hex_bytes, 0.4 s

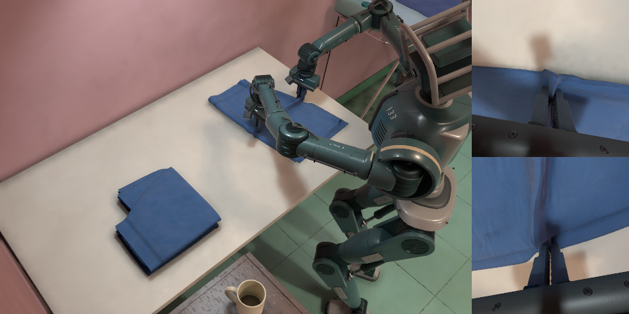R 290 1249 1358, 0 100 0, -81 0 59, 5. L 121 1245 1186, -1 100 0, -67 0 74, 8. Base. Camera 2107, 2 77 64, 100 -3 0

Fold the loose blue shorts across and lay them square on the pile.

80B7FE6DE801803857F0A7FF8026EE800800800F1A800800800
